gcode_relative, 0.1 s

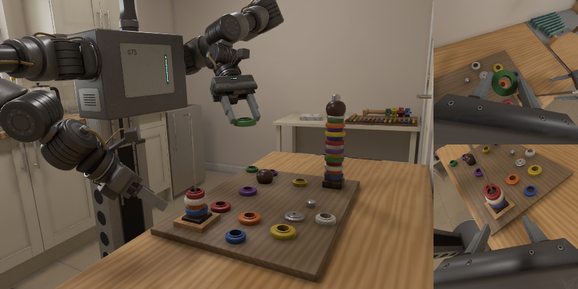R 470 -302 118, 24 67 -70, 94 -34 0, 70. L 559 -74 270, 60 -40 -70, -56 -83 0, 54. Camera 989 -715 379, -61 76 -22, 78 62 -5

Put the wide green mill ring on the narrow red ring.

T2 G91 G1 X-8.7 Y-13.0 Z9.6 A0.2 B0.1 C-3.8 S44.1
